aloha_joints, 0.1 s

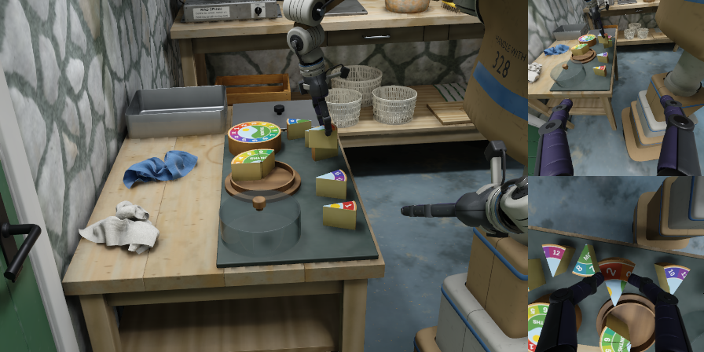R joints 106 60 -124 97 -79 12 37, 306 -452 131, -20 1 -98, 4 100 0, 33, tips 0 -25 146, 0 24 147. L joints 40 63 -37 123 -62 26 140, 289 158 248, -7 -86 -51, -99 11 -4, 126, tips 0 75 146, 0 -74 147. Torso joints 557. Base. Camera 701 813 707, -16 -87 -47, -98 20 -4
[0.699, 1.096, -0.638, 2.155, -1.078, 0.454, 2.448, 1.00, 0.000, 0.075, 0.146, 0.000, -0.074, 0.147, 1.856, 1.051, -2.156, 1.701, -1.373, 0.210, 0.647, 0.26, 0.000, -0.025, 0.146, 0.000, 0.024, 0.147, 0.557, 0.000, 0.000, 0.000]

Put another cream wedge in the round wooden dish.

[0.706, 1.096, -0.634, 2.157, -1.081, 0.457, 2.457, 1.00, 0.000, 0.075, 0.146, 0.000, -0.074, 0.147, 1.939, 0.943, -2.247, 1.681, -1.361, 0.249, 0.434, 0.14, 0.000, -0.017, 0.144, 0.000, 0.011, 0.143, 0.554, 0.000, 0.000, 0.000]
